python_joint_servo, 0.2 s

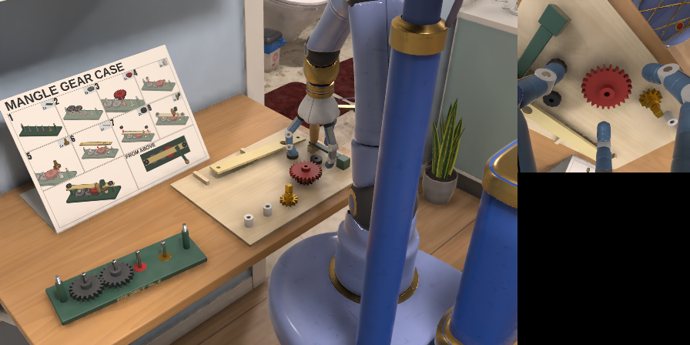R joints 33 18 2 119 -1 44 -135, 392 -194 90, -1 1 -100, -26 97 1, 90, tips 0 -53 147, 45 26 147, -46 27 146. Torso joints 530. Base. Camera -393 658 843, 62 -53 -58, -66 -75 -1
arm.servo_j([0.569, 0.309, 0.041, 2.068, -0.012, 0.776, -2.350])
arm.gripper.move(0.090)
arm.move_thumb(0.000, -0.053, 0.147)
arm.move_index(0.045, 0.026, 0.147)
arm.move_middle(-0.046, 0.027, 0.146)
torso.move(0.530)
base.move(0.000, 0.000, 0.000)

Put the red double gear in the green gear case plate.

arm.servo_j([0.527, 0.348, 0.045, 2.086, -0.020, 0.711, -2.281])
arm.move_index(0.046, 0.027, 0.146)
arm.move_middle(-0.045, 0.027, 0.147)
